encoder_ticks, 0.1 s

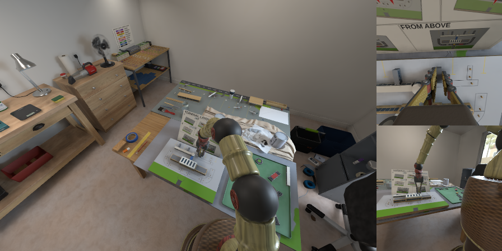R joints -14 42 37 68 0 33 33, 655 162 54, 0 0 -100, -33 -94 0, 13. Torso joints 265. Base. Camera 58 204 1048, 67 8 -74, 12 -99 0
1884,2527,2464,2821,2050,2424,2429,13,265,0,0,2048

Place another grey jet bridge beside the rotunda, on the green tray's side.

1884,2529,2464,2819,2051,2424,2428,29,265,0,0,2048
